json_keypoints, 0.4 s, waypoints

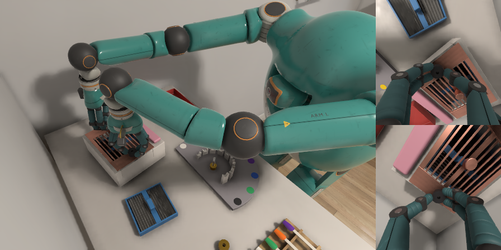R 664 -193 100, 0 0 -100, 36 93 0, 18, tips 0 -19 145, 12 15 146, -12 16 146. L 596 -48 99, 0 0 -100, 96 -28 0, 18, tips 0 18 145, 12 -17 146, -12 -17 146. Base. Camera 589 418 629, -24 -68 -69, -95 32 2
{"right": {"points": [663.7, -193.0, 220.0, 656.8, -210.2, 99.9, 670.2, -175.2, 100.0], "thumb": [0.0, -18.9, 144.5], "index": [11.5, 15.3, 146.2], "middle": [-11.5, 16.2, 146.1]}, "left": {"points": [596.3, -47.7, 219.5, 614.6, -53.5, 99.4, 577.8, -42.6, 99.5], "thumb": [0.0, 18.3, 145.2], "index": [11.5, -17.3, 145.8], "middle": [-11.5, -17.1, 146.1]}, "base": [0.0, 0.0, 0.000]}

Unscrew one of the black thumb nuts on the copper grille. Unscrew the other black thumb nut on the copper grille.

{"right": {"points": [663.8, -193.3, 220.0, 669.6, -203.3, 100.0, 658.1, -183.6, 100.0], "thumb": [0.0, -5.3, 139.2], "index": [11.5, 2.6, 141.4], "middle": [-11.5, 4.4, 141.7]}, "left": {"points": [594.0, -47.7, 220.6, 603.9, -41.2, 100.5, 584.2, -54.9, 100.6], "thumb": [0.0, 2.8, 138.8], "index": [11.5, -7.6, 142.7], "middle": [-11.5, -4.8, 141.5]}, "base": [-0.4, -0.2, 0.000]}
